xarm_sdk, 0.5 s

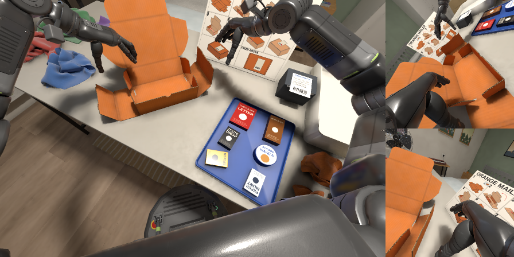R 610 -252 931, 12 35 -93, 99 3 13, 96, tips 15 -12 123, 21 104 125, 4 106 126, -12 104 122, -27 100 104. L 614 128 917, 7 1 -100, -31 95 -1, 96, tips 16 12 123, 21 -102 125, 4 -106 125, -13 -106 122, -28 -104 102. Base. Camera 145 -18 1245, 45 -14 -88, -22 -97 4
right.set_servo_cartesian([610.5, -251.6, 931.2, 171.8, -19.9, 94.4])
right.set_gripper_position(850)
right.move_thumb(14.8, -11.9, 123.0)
right.move_index(20.8, 104.0, 124.8)
right.move_middle(4.1, 106.0, 125.6)
right.move_ring(-12.4, 104.1, 122.0)
right.move_little(-27.5, 100.4, 104.4)
left.set_servo_cartesian([613.6, 127.9, 917.1, -179.3, 3.9, -162.0])
left.set_gripper_position(850)
left.move_thumb(15.5, 11.8, 122.6)
left.move_index(20.6, -101.7, 125.5)
left.move_middle(3.7, -106.4, 125.0)
left.move_ring(-12.8, -106.2, 122.0)
left.move_little(-28.3, -104.4, 102.2)
base.move(0.0, 0.0, 0.0)

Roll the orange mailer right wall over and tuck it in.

right.set_servo_cartesian([610.5, -251.7, 931.0, 171.8, -19.9, 94.4])
right.set_gripper_position(684)
right.move_thumb(14.8, 3.7, 124.7)
right.move_index(20.8, 93.1, 125.6)
right.move_middle(4.0, 94.9, 125.5)
right.move_ring(-12.3, 94.7, 121.4)
right.move_little(-27.8, 91.8, 108.2)
left.set_servo_cartesian([613.0, 127.5, 895.9, -179.4, 3.8, -162.5])
left.set_gripper_position(660)
left.move_thumb(14.9, -6.3, 124.4)
left.move_index(20.6, -93.4, 125.1)
left.move_middle(3.7, -93.8, 125.0)
left.move_ring(-12.8, -95.2, 122.0)
left.move_little(-27.3, -95.6, 106.4)
